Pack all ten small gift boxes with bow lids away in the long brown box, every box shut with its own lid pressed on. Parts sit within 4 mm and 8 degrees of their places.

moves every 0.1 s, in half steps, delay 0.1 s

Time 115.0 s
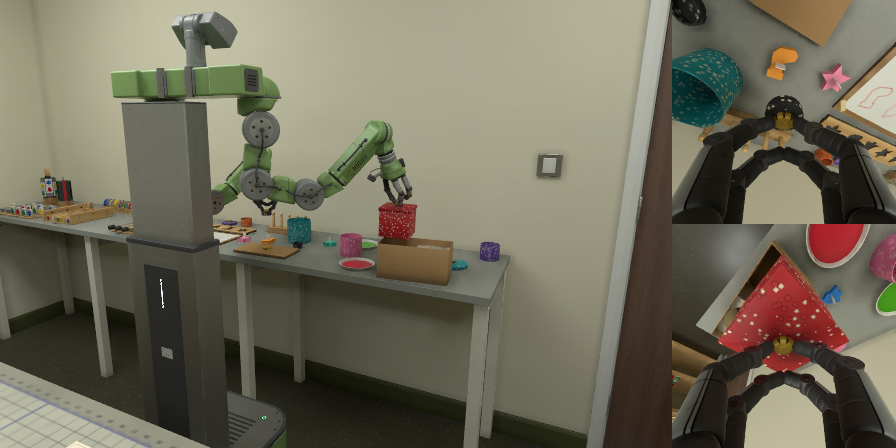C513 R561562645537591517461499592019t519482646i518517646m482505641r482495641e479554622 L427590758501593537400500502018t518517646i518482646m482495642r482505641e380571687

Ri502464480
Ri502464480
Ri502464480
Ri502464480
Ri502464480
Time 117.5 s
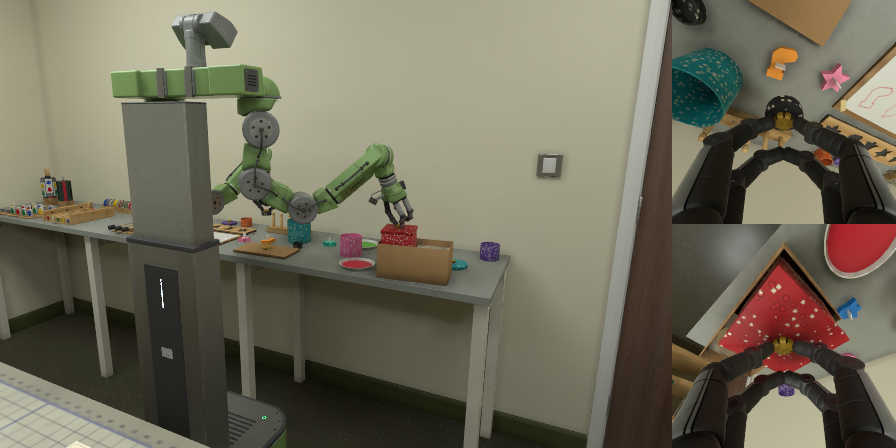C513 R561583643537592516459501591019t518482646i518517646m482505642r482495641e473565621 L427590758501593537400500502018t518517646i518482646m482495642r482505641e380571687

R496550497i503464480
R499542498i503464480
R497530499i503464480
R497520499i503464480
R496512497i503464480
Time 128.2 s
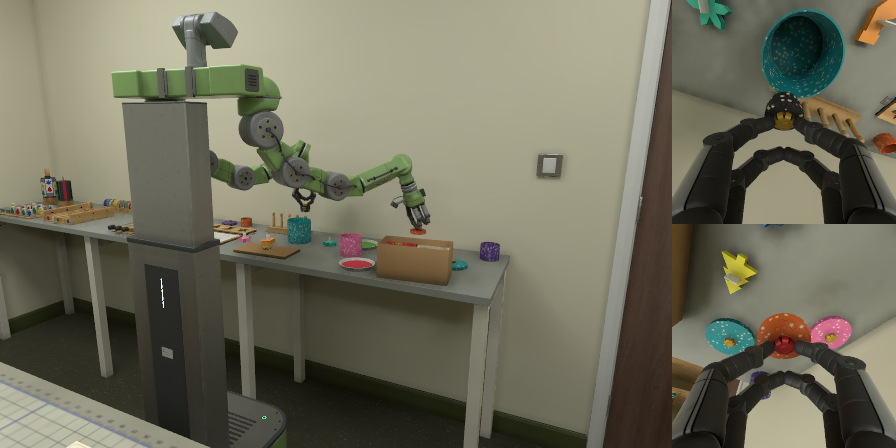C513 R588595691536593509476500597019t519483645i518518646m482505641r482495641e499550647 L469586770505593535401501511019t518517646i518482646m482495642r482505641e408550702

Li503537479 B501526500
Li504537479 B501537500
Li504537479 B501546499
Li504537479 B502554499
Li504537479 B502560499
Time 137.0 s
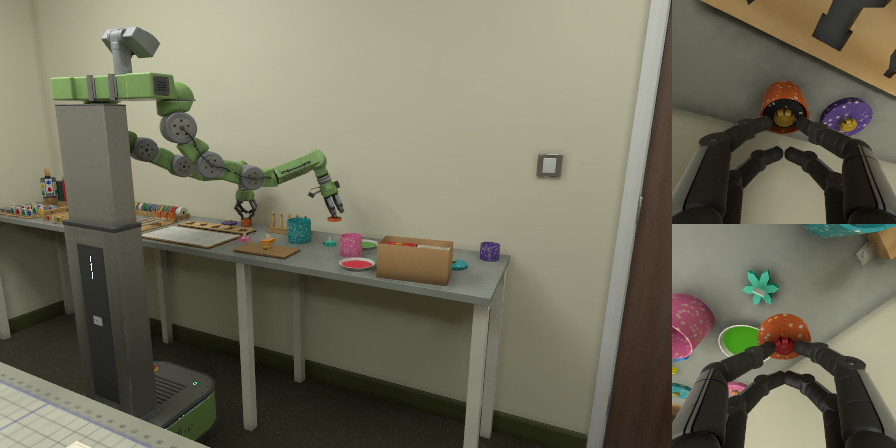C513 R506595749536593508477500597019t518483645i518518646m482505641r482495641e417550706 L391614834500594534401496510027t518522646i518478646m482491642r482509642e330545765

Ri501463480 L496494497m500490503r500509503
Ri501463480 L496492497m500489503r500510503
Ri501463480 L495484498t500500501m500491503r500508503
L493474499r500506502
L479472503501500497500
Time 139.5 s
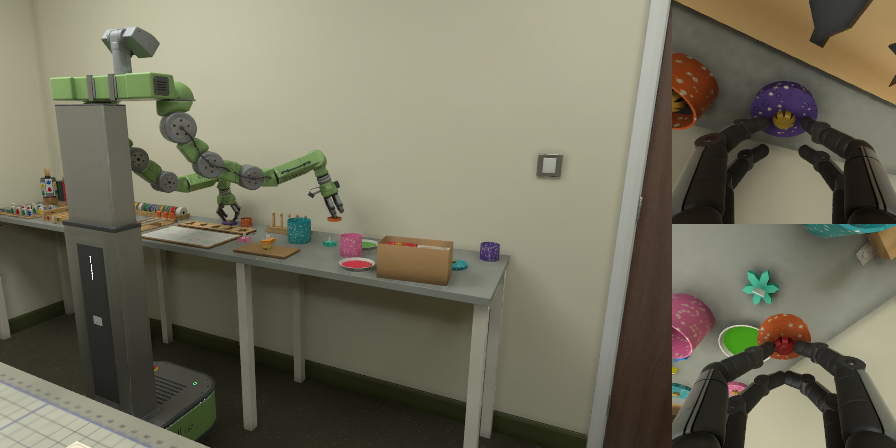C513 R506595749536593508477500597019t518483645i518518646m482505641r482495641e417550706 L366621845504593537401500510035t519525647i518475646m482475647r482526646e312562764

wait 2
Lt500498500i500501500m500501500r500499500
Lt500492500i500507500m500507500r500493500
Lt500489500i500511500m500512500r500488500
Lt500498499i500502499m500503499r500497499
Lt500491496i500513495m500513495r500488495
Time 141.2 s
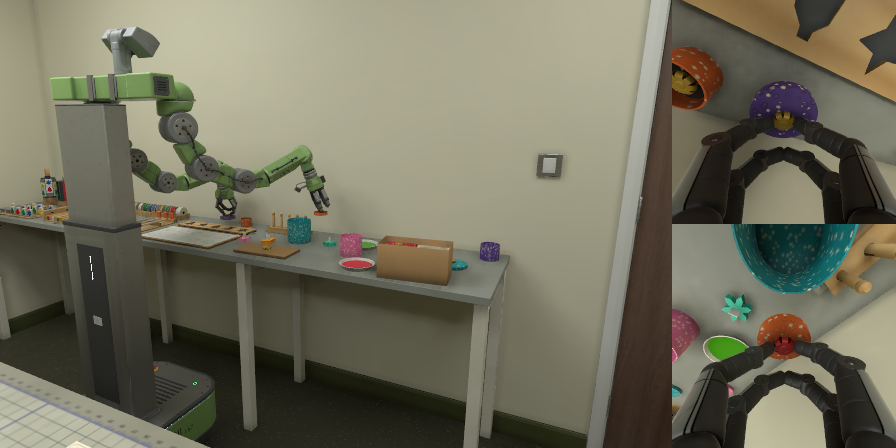C513 R488591763536593511471500596019t518483645i518518646m482505641r482495641e406554710 L363611845505593538401501511019t519517645i518482645m482495641r482505641e310563763

R389498578500490500500t500525488i499463480 L400414509
R389498578501490502500i499464480 L386428509
R389498579501490502500i499464480 L376452509
R389498579500490500500i499463480 L372474511
R389500579500490500500i499463480 L383490510
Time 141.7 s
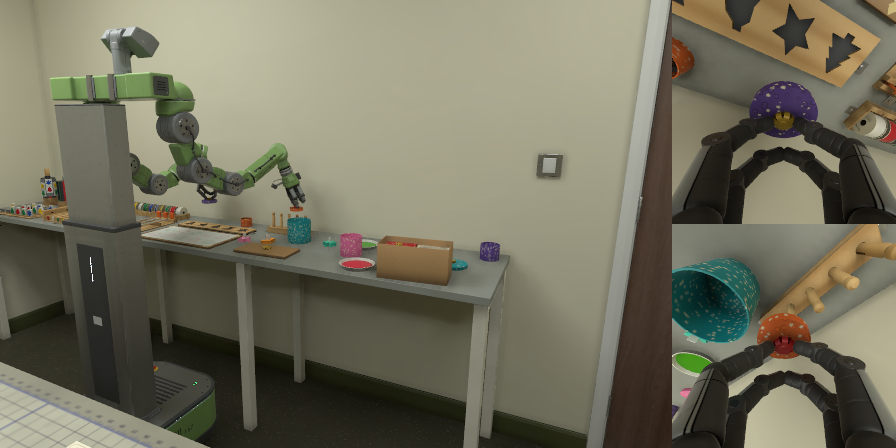C513 R459590784535593514463500593019t519483646i518518645m482505641r482495641e393558717 L337591847505592538401501511019t519517645i518482645m482495641r482505641e298566763

R389498579500490500500i499464480 L397496508
R391498578501490502500i499464480 L425498506499500503500
R392498575501490502500i499464480 L454498502
R392498575501490502500i499464480 L478498500
R392500575500490500500i499464480
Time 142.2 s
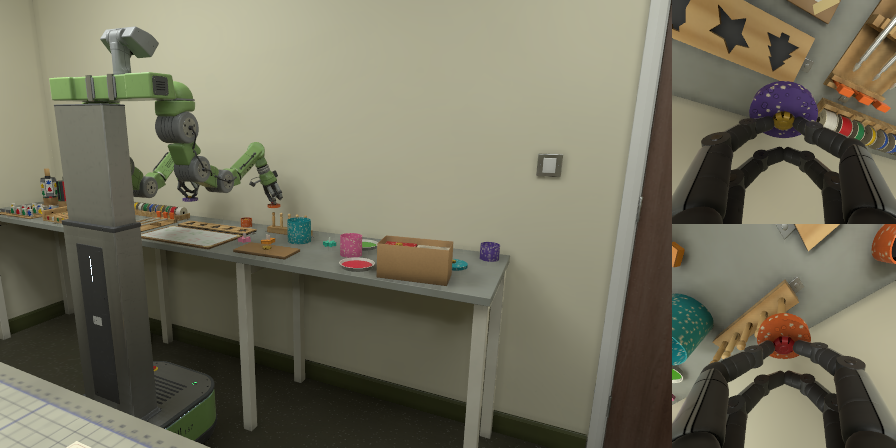C513 R430590805534593517455501589019t519483646i518518645m482505641r482495641e381556726 L315590850505593537401501511019t519517645i518482645m482495641r482505641e288568762

R393508577502490499500i499464480
R393522577503488501500i499464480
R402542568503490501500i499464480
R416560556501492502500i499464480
R440560541501494502500i499464480
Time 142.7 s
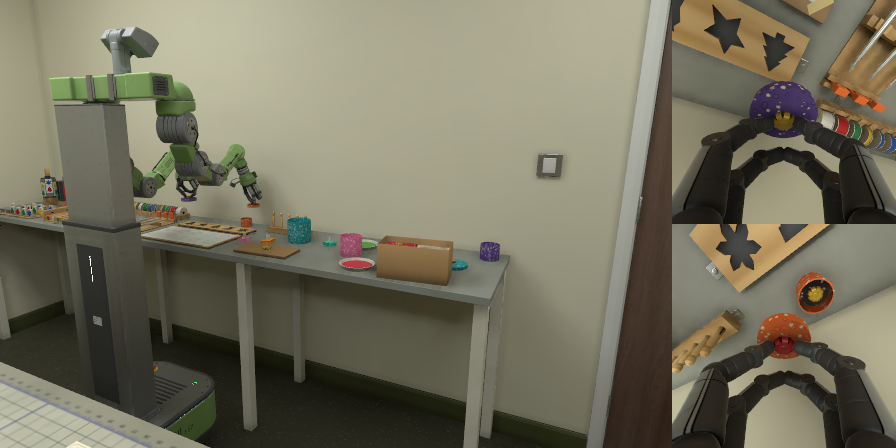C513 R402595825532593519447501585019t519483646i518518645m482505641r482495641e370551738 L314590850504593537401500511019t519517645i518482645m482495641r482505641e288568762

R463542525503496501500
R483522511
hold
hold
hold
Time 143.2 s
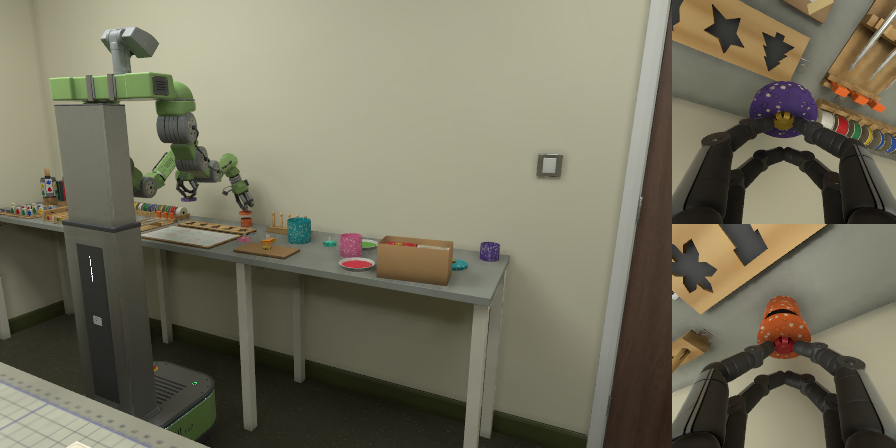C513 R392605832532593520445501583019t519483646i518518645m482505641r482495641e366549742 L314590850504593537401500511019t519517645i518482645m482495641r482505641e288568762

hold
hold
R503500496 L501498497
L503498496
L505498496
R503498496 L503498496
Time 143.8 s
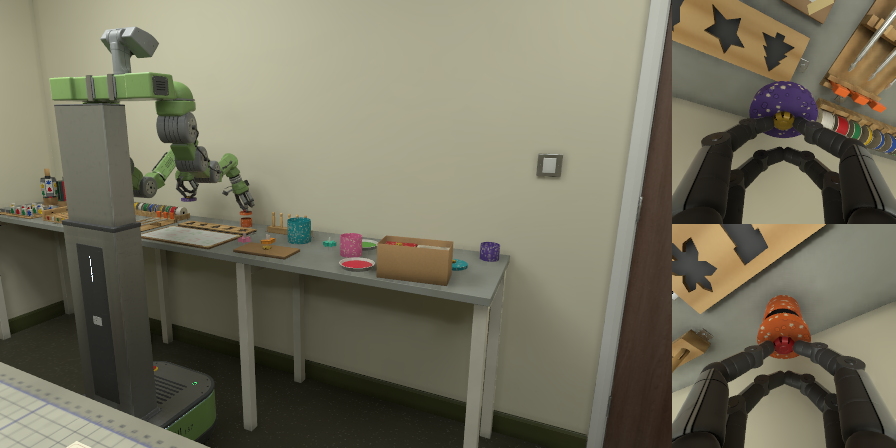C513 R393605832531593521445500583019t519483646i518518645m482505641r482495641e366549742 L314590850504593537401500511019t519517645i518482645m482495641r482505641e288568762

hold
hold
R497502495503498496500
R494508492505498493500
R490512489506500490500
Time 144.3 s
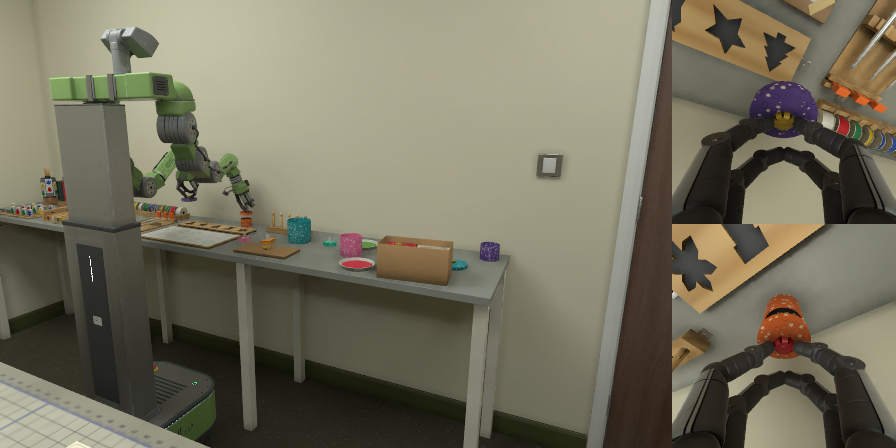C513 R393606832533592522444500583019t519483646i518518645m482505641r482495641e365551740 L314590850504593537401500511019t519517645i518482645m482495641r482505641e288568762

R491510491506500490500
R495510494
R501510497503500496500
R507512501
R512514503499500503500
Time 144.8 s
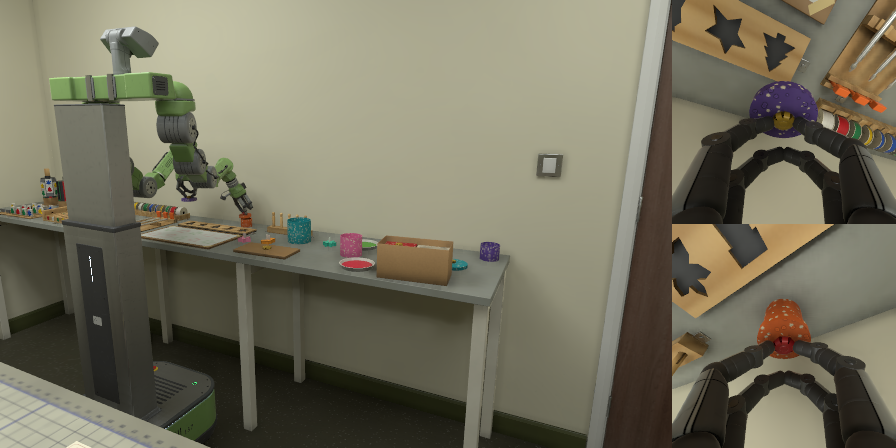C513 R392608831538589525444500583019t519483646i518518645m482505641r482495641e363554738 L314590850504593537401500511019t519517645i518482645m482495641r482505641e288568762

R513510505495500509500
R510510502492500515500
R504510500493500512500
R500512496 Lt499475488i501537480
R497518495
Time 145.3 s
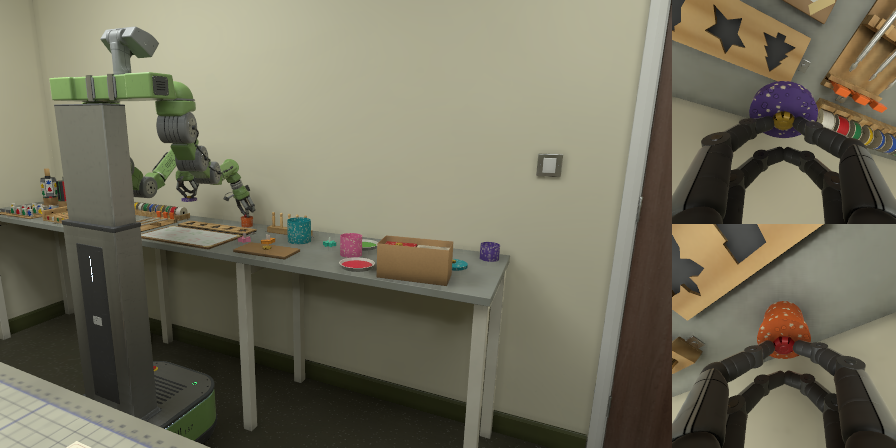C513 R394612833531593521444500583019t519483646i518518645m482505641r482495641e366549742 L314590850504593537401500511019t519517645i518482645m482495641r482505641e288568762

R497522495
R499522494
R499522494
hold
hold
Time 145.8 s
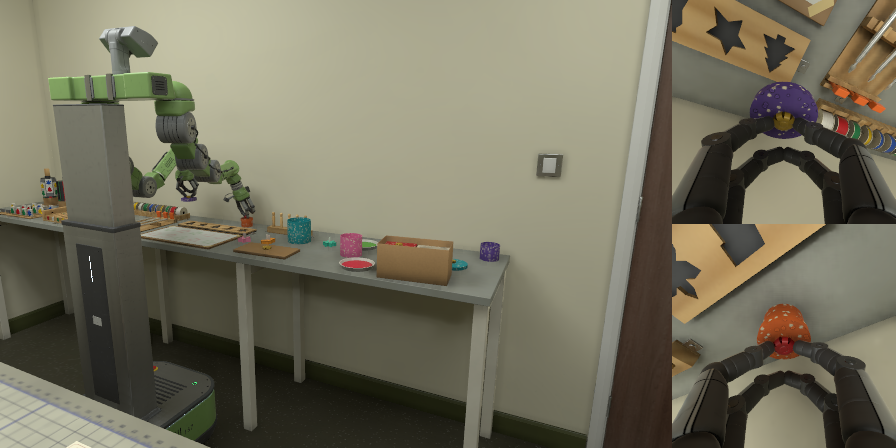C513 R394613833531593521444500583019t518483645i518518645m482505641r482495641e367548743 L314590849504593537401500511019t518517645i518482645m482495641r482505641e288568762

R499510494 L512492503
R498496492 L529480506
R502470490 L555462509
R509436487 L575446508
R526408476 L586436507
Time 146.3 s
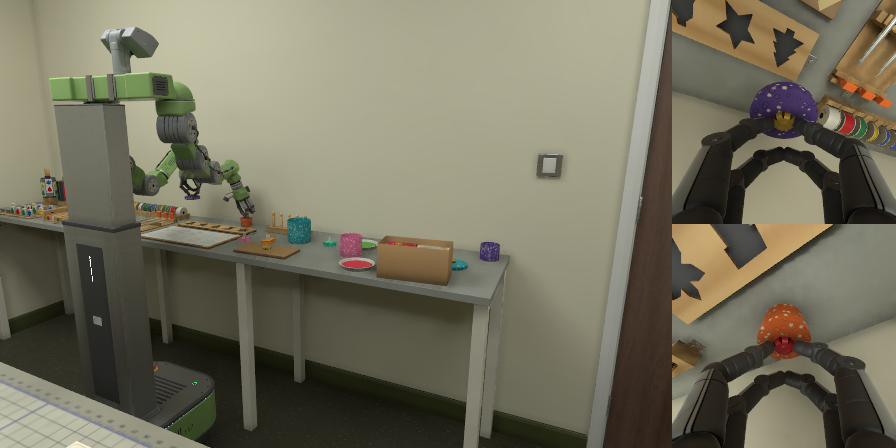C513 R394610832530593521444500583019t519483646i518518645m482505641r482495641e367550741 L322585852504593537401500511019t518517645i518482645m482495641r482505641e294563767

R541402460 L586438507
R555404449 L567452505
R565412442 L542470504
R566428443 L518486500
R560444449
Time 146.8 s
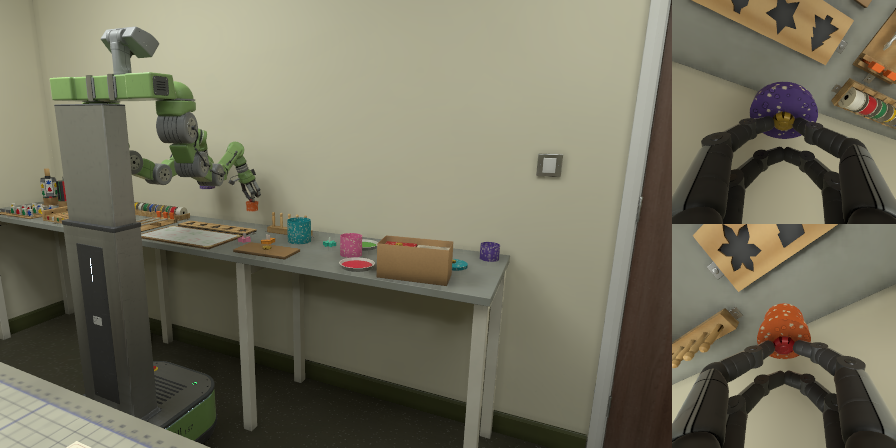C513 R405588822530593522444499583019t519483646i518518645m482505641r482495641e371551735 L338574854504593537401500511019t518517645i518482645m482495641r482505641e303554772

R543466461
R527482473
R513494485
hold
hold
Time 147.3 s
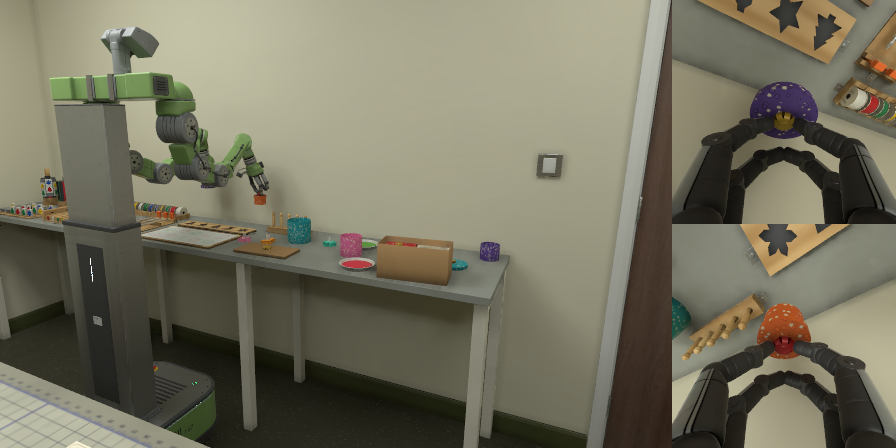C513 R415580814530593521444499583019t519483646i518518645m482505641r482495641e376552731 L339573854504593537401500511019t518517645i518482645m482495641r482505641e303554772

hold
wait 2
L498498496
R497498499
hold
hold
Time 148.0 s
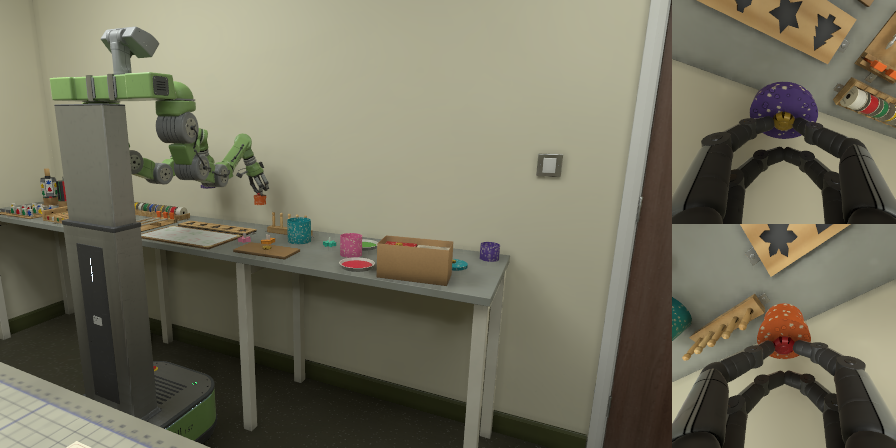C513 R414581814531593521444500583019t519483646i518518645m482505641r482495641e376552732 L339573854504593537401500511019t518517645i518482645m482495641r482505641e303554772

hold
R500498496 B497497501
B488490501
Lt501475488i499537480 B477481501
Li499537480 B472477501
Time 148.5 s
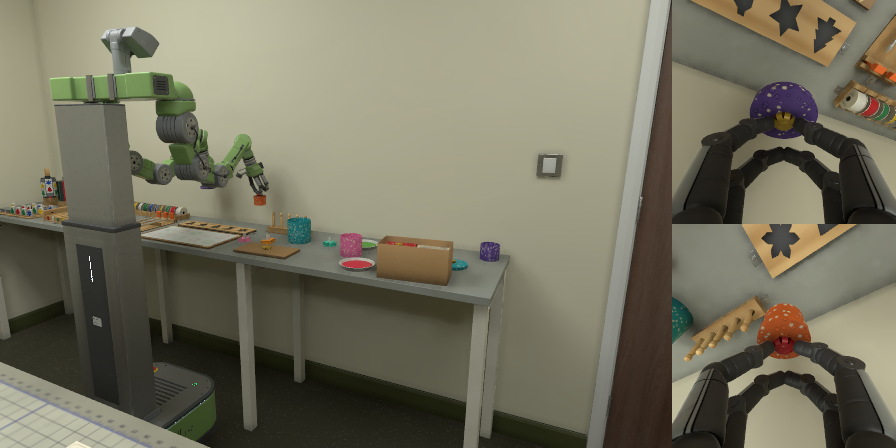C513 R415581812531593520444500583019t519483646i518518645m482505641r482495641e376552729 L339575852504593536401500511019t518517645i518482645m482495641r482505641e303554770

Li498537480 B476480501
Li498537480 B487489501
Li498537480 B497495500
Li499537480 B501496500
Li499537480 B502492500
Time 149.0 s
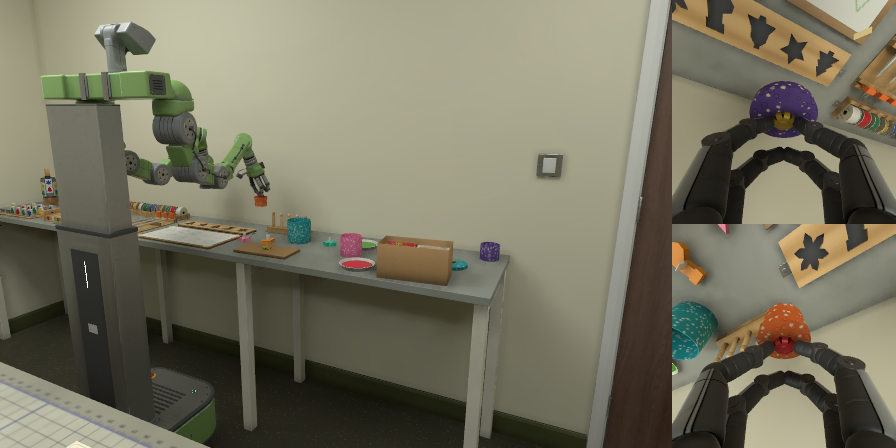C513 R418580798530593522444499583019t519483646i518518645m482505641r482495641e379551718 L342572837504592538401500510019t519517646i518482645m482495641r482505641e306554758

Li499537480 B501487501
Li499537480 B500481500
Li499537480 B499476500
Li499537480 B499471499
Ri501464480 Li499537480 B499468500
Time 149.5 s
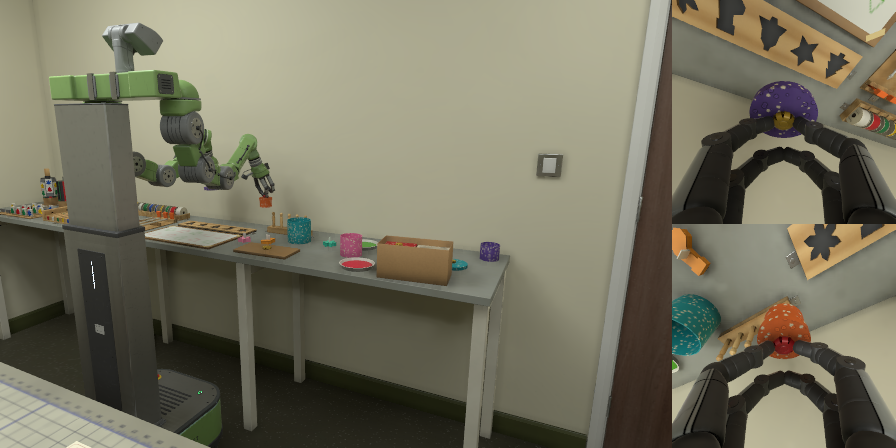C513 R427580794531593521444499583019t519483646i518518645m482505641r482495641e389552712 L351573834504593538401500510019t519517646i518482645m482495641r482505641e316554753

Ri501464480 Li499537480 B499465500
Ri501464480 B500462501
Ri501464480 B500457500
Ri501464480 B500453500
Ri501464480 B499450500
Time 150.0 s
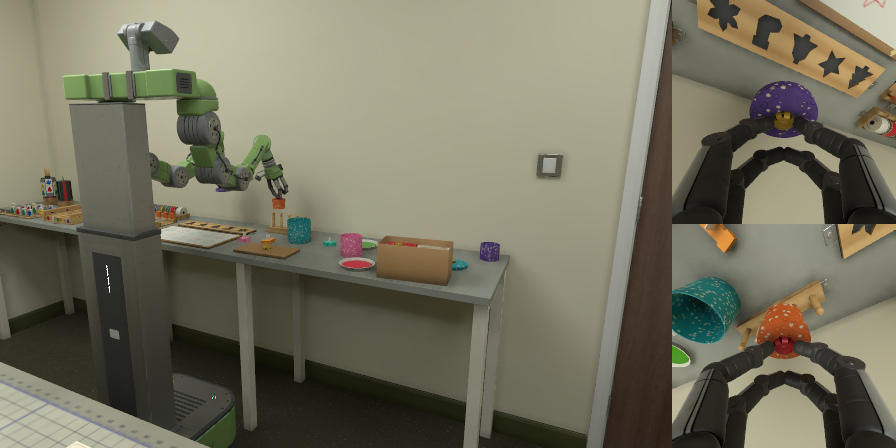C513 R442581787531593521444500583019t519483646i518518645m482505641r482495641e403552705 L367574827504593537401500510019t519517646i518482645m482495641r482505641e330554746

Ri502464480 B499447500
Ri502464480 B499444500
Ri502464480 B500441500
Ri502464480 B500439501
Ri502464480 B499436500
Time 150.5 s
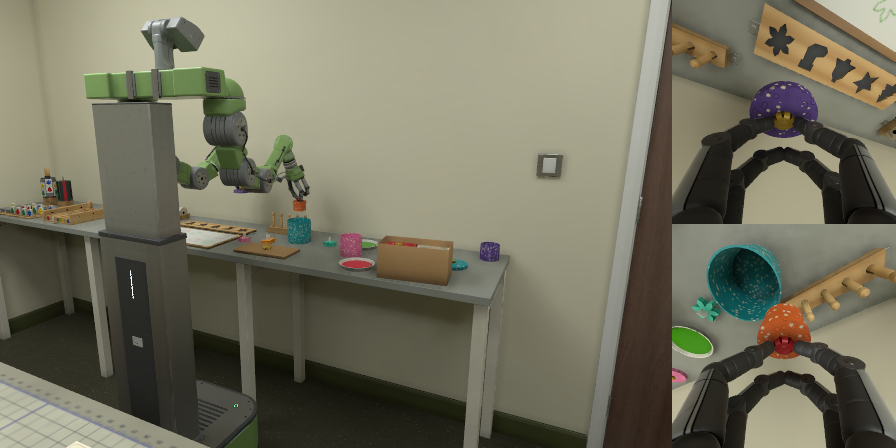C513 R468581773531593521444500583019t519483646i518518645m482505641r482495641e428552692 L393573812504593537401500510019t519517646i518482645m482495641r482505641e355554732

Ri502464480 B499434500
Ri502464480 B499431500
Ri502464480 B499430501
Ri502464480 B499429500
Ri502464480 B500427500
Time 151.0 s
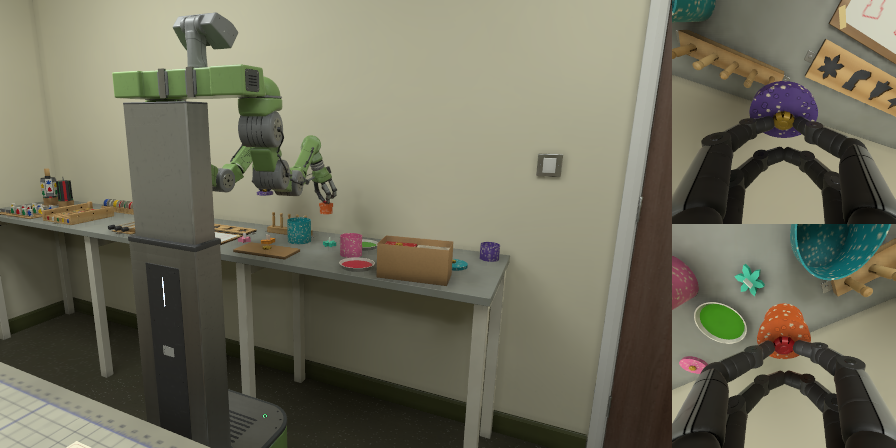C513 R500581756530593521443500582019t519483646i518518645m482505641r482495641e459552675 L424573795504593537401500510019t519517646i518482645m482495641r482505641e385554716

Ri502464480 B500426500
Ri502464480 B499426500
Ri502464480 B499426500
Ri502464480 B499425500
Ri502464480 B499425501
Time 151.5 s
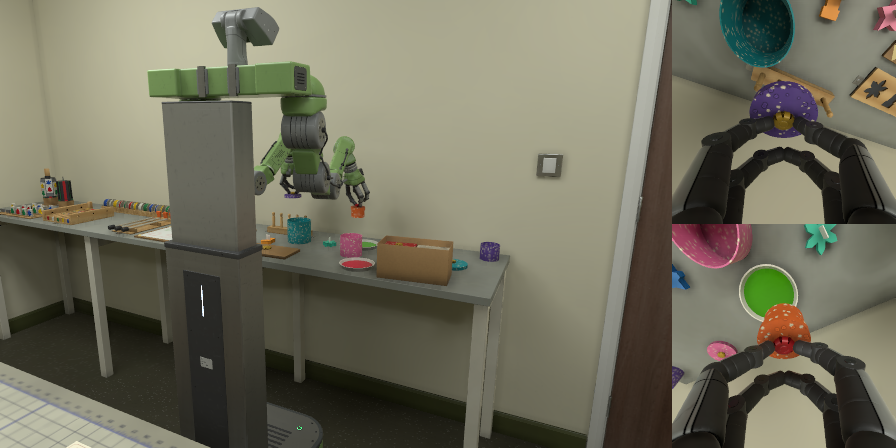C513 R534581738530593521443500582019t519483646i518518645m482505641r482495641e493552657 L458574777504593537401500510019t519517646i518482645m482495641r482505641e420554697

Ri502464480 B499425500
Ri502464480 B499425500
Ri502464480 B499427500
Ri502464480 B499428501
Ri502464480 B500430500
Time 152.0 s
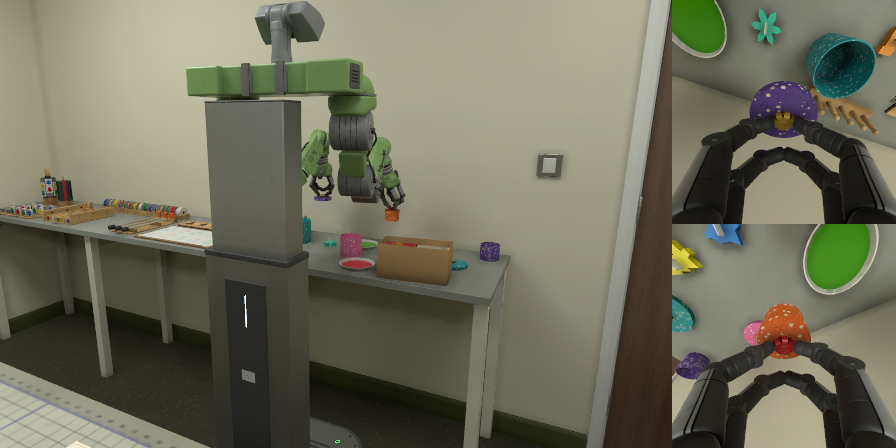C513 R569581719530593521443500582019t519483646i518518645m482505641r482495641e528552639 L493573759504593537400500510019t519517646i518482645m482495641r482505641e454554679

Ri502464480 B500431500
Ri502464480 B499433500
Ri502464480 B499435501
Rt499525487i502464480 B499437500
Ri502464480 B499440500
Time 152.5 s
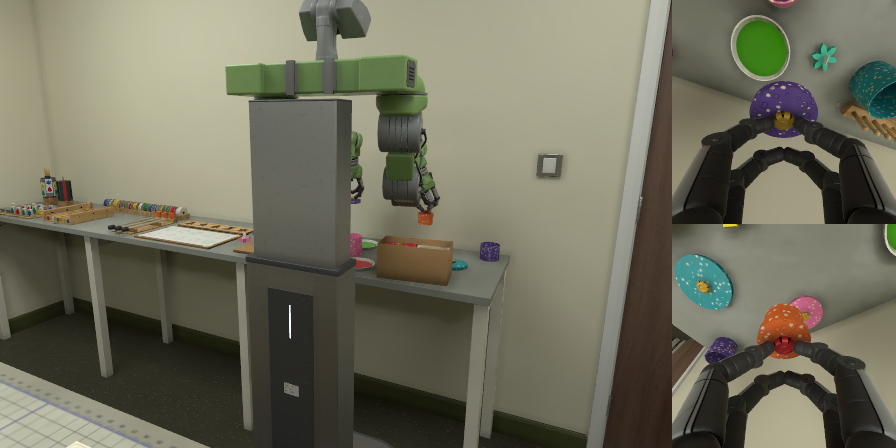C513 R600581703530593521443500582019t519483646i518518645m482505641r482495641e559552622 L524573742504593537400500510019t519517646i518482645m482495641r482505641e486554662

Ri502464480 B499442500
Ri502464480 B500445500
Ri502464480 B500448500
Ri502464480 B500452500
Ri502464480 B499456501
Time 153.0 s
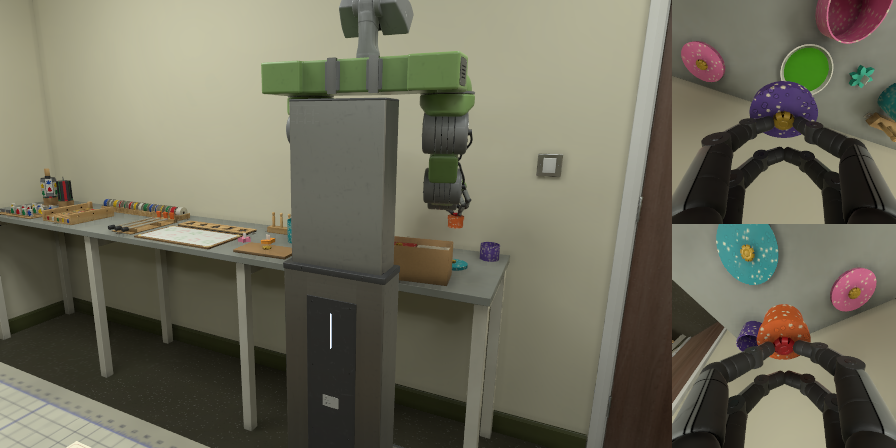C513 R626581689530593521443500582019t518483646i518518645m482505641r482495641e586552608 L550573728504593537400500510019t519517646i518482645m482495641r482505641e512554648

Ri502464480 B499459500
Ri502464480 B499463500
Ri502464480 B500467500
Ri502464480 B500471500
Ri502464480 B500475500
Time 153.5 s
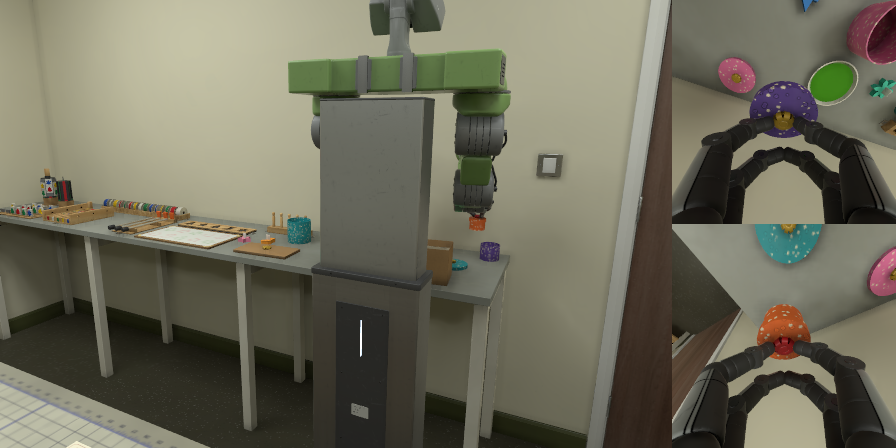C513 R643581680530593521443500582019t518483646i518518645m482505641r482495641e604552598 L567573719504593537400500510019t519517646i518482645m482495641r482505641e531554638

Ri502464480 B500479500
Ri502464480 B500483500
Ri502464480 B500488500
Ri502464480 B500493500
Ri502464480 B500497500
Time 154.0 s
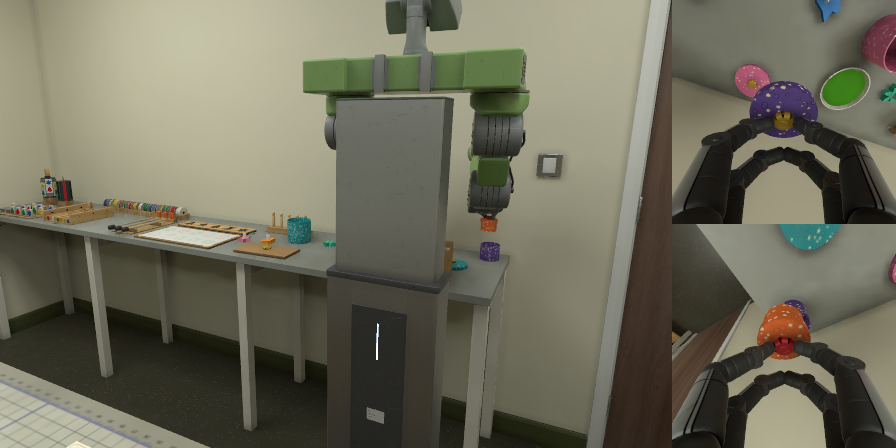C513 R652581675530593521443500582019t518483646i518518645m482505641r482495641e614552593 L576573715503593537400500510019t519517646i518482645m482495641r482505641e540554633

Ri502464480
Ri502464480
Ri502464480
Ri501464480
Ri501464480
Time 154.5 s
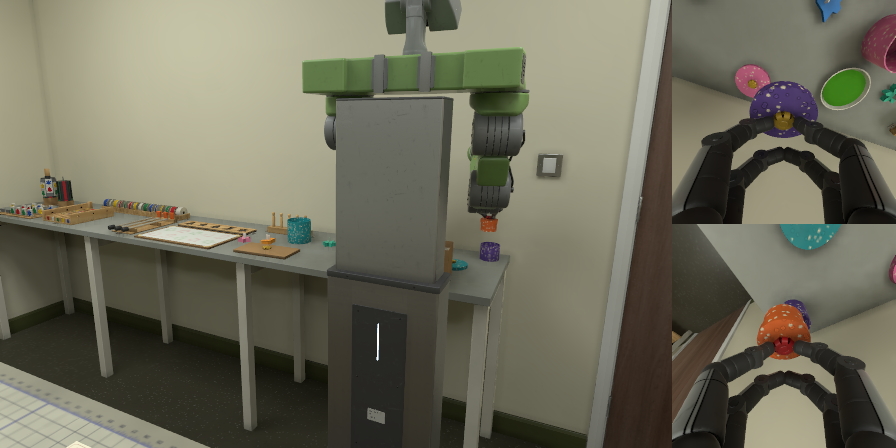C513 R651581676530593521443500582019t518483646i518518645m482505641r482495641e614552593 L575574715504593537400500510019t519517646i518482645m482495641r482505641e541554633

Ri501464480
Ri501464480
hold
hold
R506510508
R515526522
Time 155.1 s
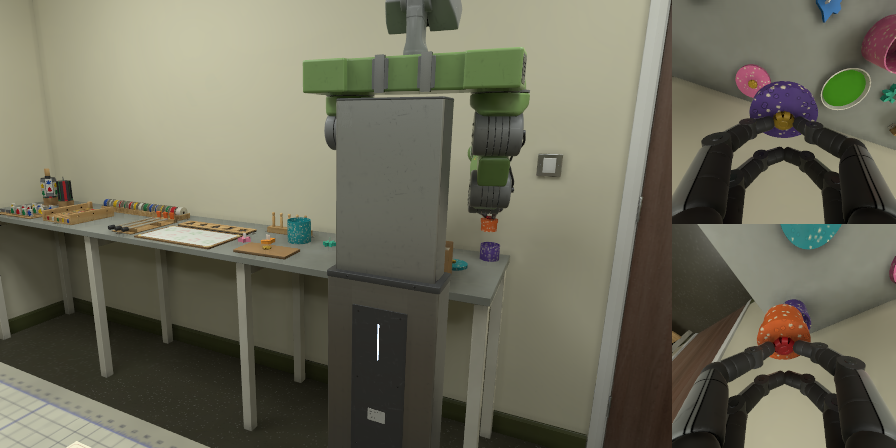C513 R652581676530593521443500582019t518483646i518518645m482505641r482495641e614552593 L576573715504593537400500510019t519517646i518482645m482495641r482505641e541554633

R526548541501502502500
R535564554
R531556547501502502500
R519538531
R509524514
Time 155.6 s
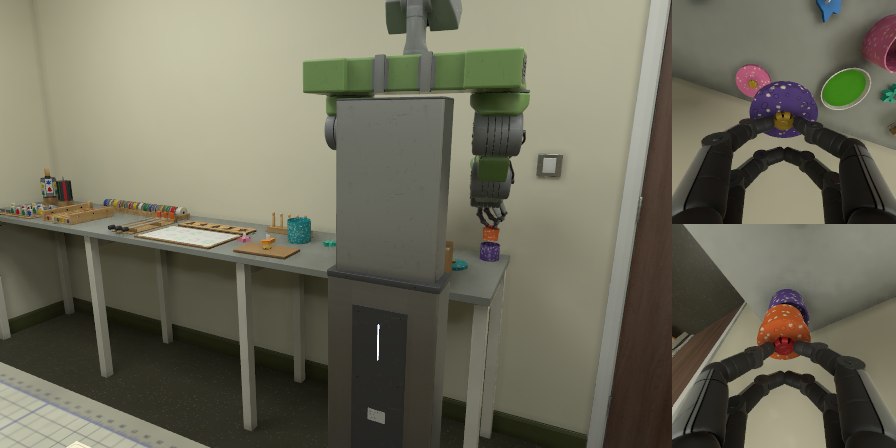C513 R658593686529594520444500583019t518483646i518518645m482505641r482495641e618547600 L576574715504593537400500510019t519517646i518482645m482495641r482505641e541554633

R503520501
R498524496
R498532496
R499540498
R501542497
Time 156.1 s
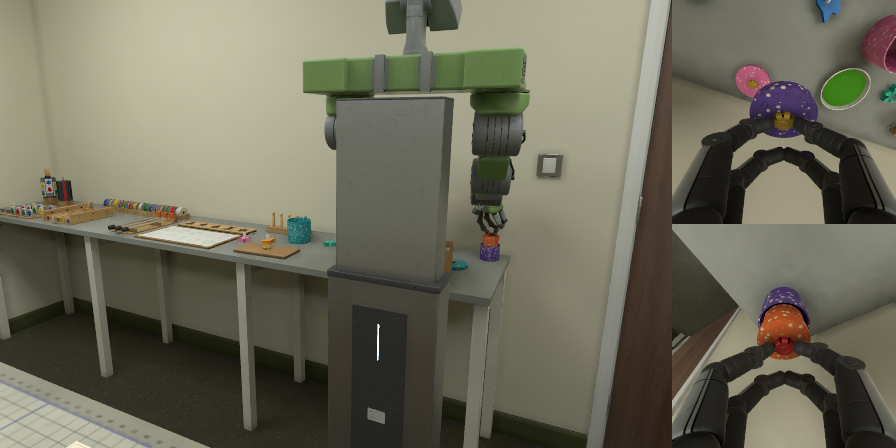C513 R659602688529593520444499583019t518483646i518518645m482505641r482495641e618548601 L576573715504593537400500510019t519517646i518482645m482495641r482505641e541554633

R501538497
R501532497
R501522497
R500514496
R498504496
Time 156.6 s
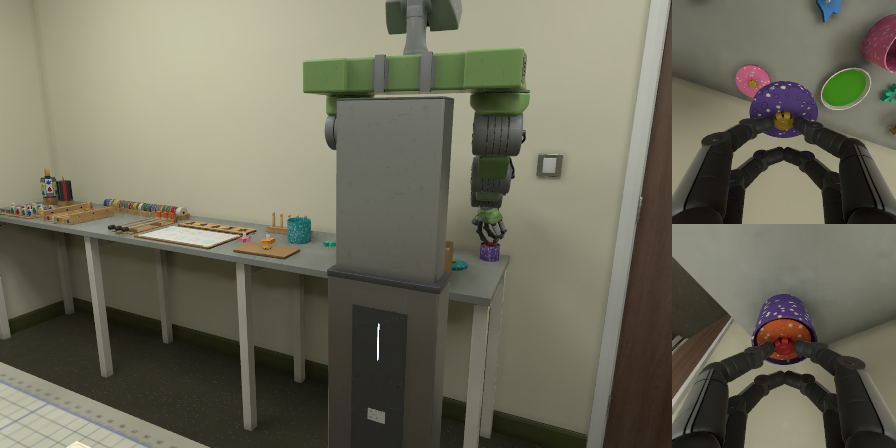C513 R660611688529593520444499583019t518483646i518518645m482505641r482495641e618549601 L576573715504593537400500510019t519517646i518482645m482495641r482505641e541554633

R498502496
hold
hold
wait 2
R499496494
hold
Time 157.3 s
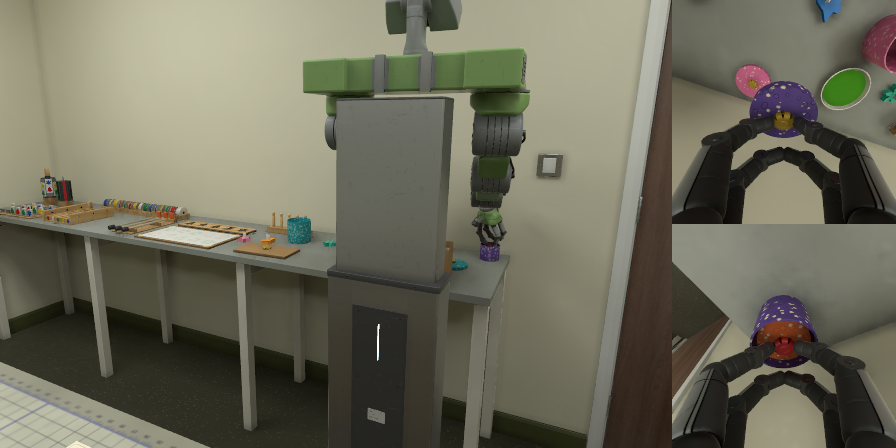C513 R660612688529593521444499583019t518483646i518518645m482505641r482495641e618549601 L576573715504593537400500510019t519517646i518482645m482495641r482505641e541554633

hold
hold
R500496496t500513495i500480492m500488494r500511494 L511510504
R500494496t500499500i500499500m500499500r500501500 L524528513
R501494497i500501500m500501500r500499500 L543558526
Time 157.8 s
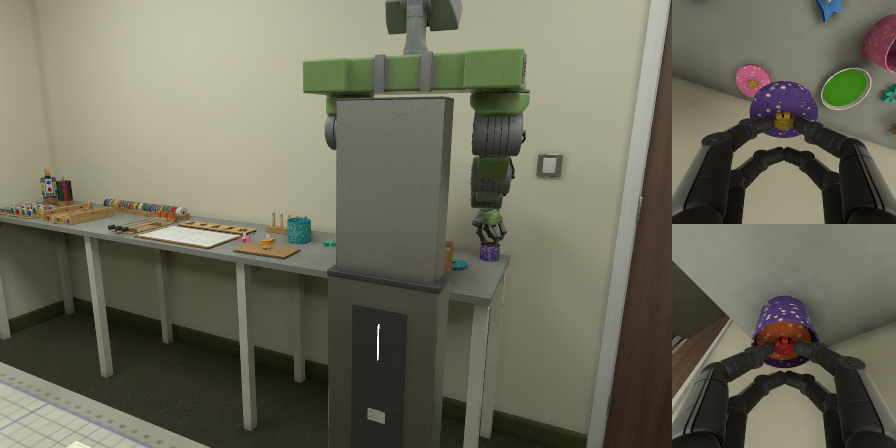C513 R660611688529593521444499583019t518483646i518518646m482505641r482495641e618549601 L576574715504593537400500510019t519517646i518482645m482495641r482505641e541554633

Rt500499500i500501500m500501500r500499500 L557580535
Rt500499500i500501500m500501500r500499500 L550592530
Rt500498500i500502500m500502500r500498500 L533590518
Rt500497500r500498500 L516570506
R497494495m500504500r500496500 L504542500
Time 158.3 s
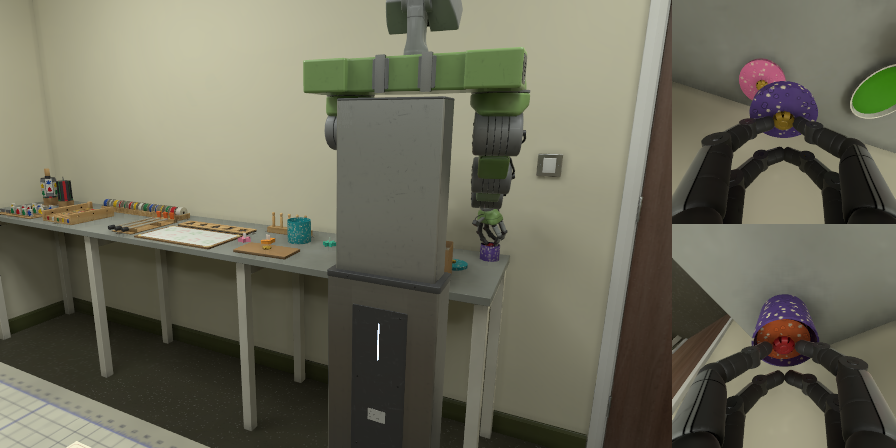C513 R660611688529593521444499583026t518479646i518521646m482508642r482492642e619549601 L587595723503593536400499510019t519517646i518482645m482495641r482505641e545554636

R497492495t501500500m500509503r500490503 L498518496
R498490496t501500500i500501500m500511503r500489503
R498482496m500510503r500490503 Li501537479
R498470496r500494502
R496456482m500504501r500496501 L501498497501500502500
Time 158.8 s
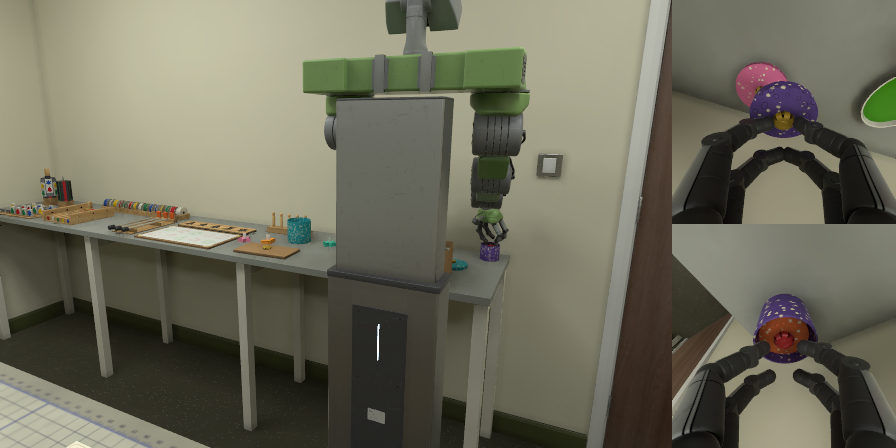C513 R660609688530593521444499583029t519478646i518523646m482519645r482481645e618549601 L588601723504593537400500510019t519517646i518482645m482495641r482505641e545555635

R494446463m500502501r500498501
R490460432
R486478405t500499500
R480494379497500499500
R479498366 Li501537479
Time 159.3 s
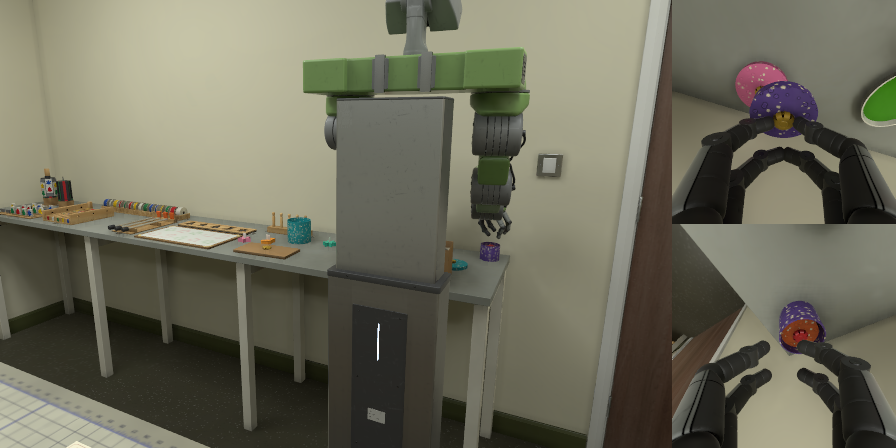C513 R657599673530593521444499583030t519477646i518523646m482523647r482477647e615562585 L588601723503593537400499510019t519517646i518482645m482495641r482505641e545555635

R477502358 Li501537479
R477502363499500498500 Li501537479
R478502375 Li501537479
R482500393497502499500 Li501537479
R487500422 Li501537479
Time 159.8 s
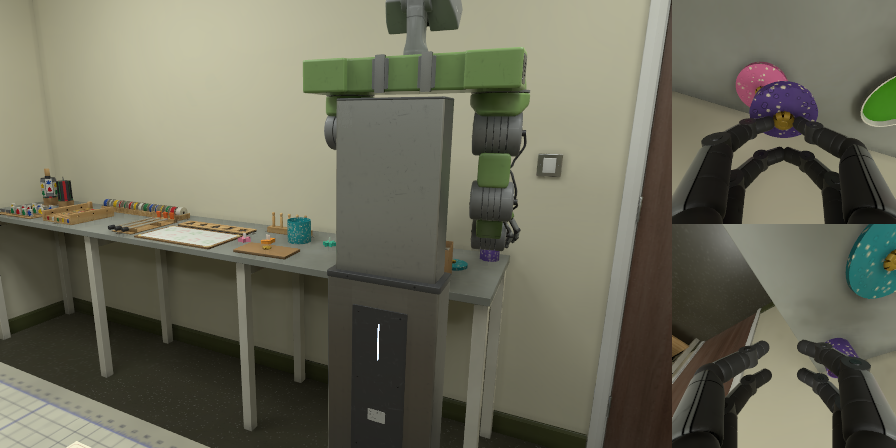C513 R652599642531593522443499582030t519477646i518523646m482523647r482477647e608573562 L588600723503593537400499510019t519517646i518482645m482495641r482505641e546555635

R492502451 Li501537479
R498502477 Li501537479
Li501537479
Li502537479
Li502537479
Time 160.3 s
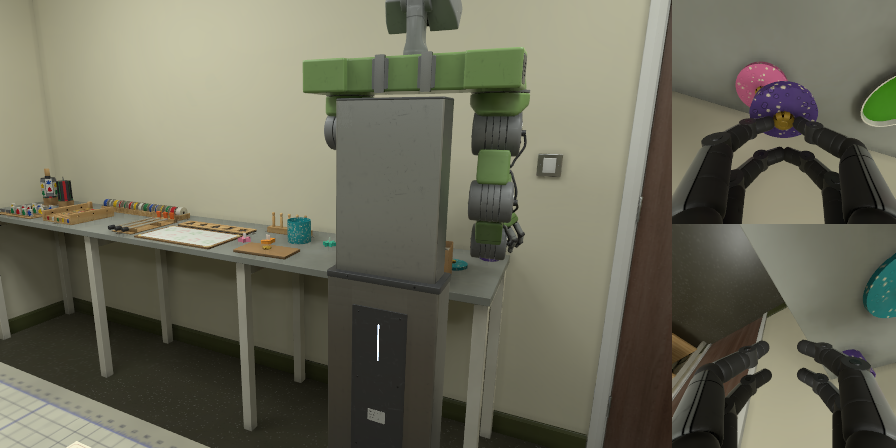C513 R650599630531593521444500583030t519477646i518523646m482523647r482477647e605575552 L588601723503593537400499510019t519517646i518482645m482495641r482505641e546555635

Li502537479
Li502537479
Li502537479
R497500499 Li502537479
Li502537479
Li502537479
Li502537479
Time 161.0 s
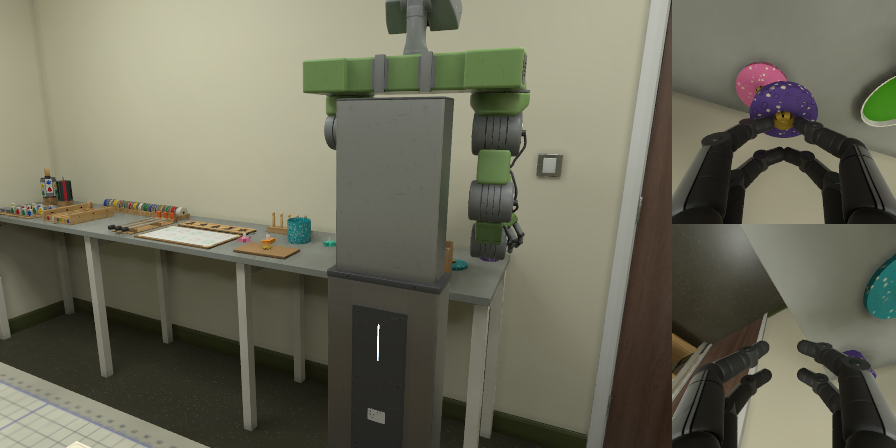C513 R650600630531593520444500583030t519477646i518523646m482523647r482477647e605575553 L588601723503593537400499510019t519517646i518482645m482495641r482505641e546555635

Li502537479
Li502537479 B500497500
Li502537479 B500489500
Li502537479 B500478500
Li502537479 B499466499
Lt499475489i502537479 B499455499
